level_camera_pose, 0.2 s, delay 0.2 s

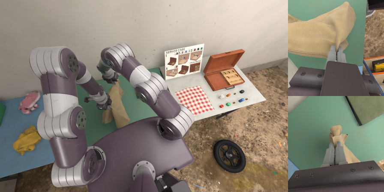R -228 722 495, 1 98 18, 99 1 -11, 6. L -247 728 290, 0 100 -1, -11 -1 -99, 7. Base. Camera 1026, 0 89 46, 100 0 0
R443681374501598518599501489006 L438682323500600499489499401007 B500500500

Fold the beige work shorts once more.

R447681374501599513598502481007 L437681324499600499483499402006
